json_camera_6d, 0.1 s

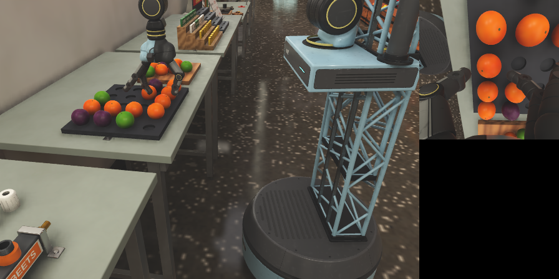R -170 -179 1120, 1 86 50, -99 -7 15, 69, tips 0 -47 176, 30 119 162, 0 45 178, -30 124 157. Camera 1318, -2 -86 -51
{"arm": {"position": [-0.170, -0.179, 1.120], "rotation": [-0.170, 0.498, -0.851, -0.985, -0.075, 0.153], "gripper": 0.069, "thumb": [0.000, -0.047, 0.176], "index": [0.030, 0.119, 0.162], "middle": [0.000, 0.045, 0.178], "ring": [-0.030, 0.124, 0.157]}}

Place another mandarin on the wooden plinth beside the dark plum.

{"arm": {"position": [-0.170, -0.155, 1.135], "rotation": [-0.170, 0.497, -0.851, -0.985, -0.076, 0.153], "gripper": 0.059, "thumb": [0.000, -0.042, 0.176], "index": [0.030, 0.125, 0.157], "middle": [0.000, 0.040, 0.178], "ring": [-0.030, 0.124, 0.157]}}
